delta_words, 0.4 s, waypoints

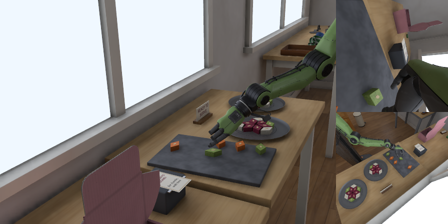R 139 552 1192, -57 75 34, -50 0 -86, 26, tips 15 18 124, 15 75 125, 6 43 74, -10 41 65. Base. Camera 622, -2 34 94, 100 5 0

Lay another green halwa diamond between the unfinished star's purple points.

R right 1 down 19 away 1 tipnear 1 close 1t501502500i500499500m500500500r500500500 B500500500
